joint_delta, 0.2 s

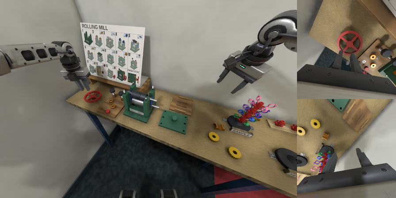R joints 111 67 -100 106 -90 88 -80, 458 -337 1043, 22 -5 -97, 86 48 17, 59. L joints 99 38 -116 52 -71 79 10, 575 356 941, 0 -1 -100, 0 -100 1, 24. Torso joints 415. Base. Camera 122 -1 1292, 72 -1 -70, -1 -100 0

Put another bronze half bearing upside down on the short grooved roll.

R497580510479475495323500 B500500500
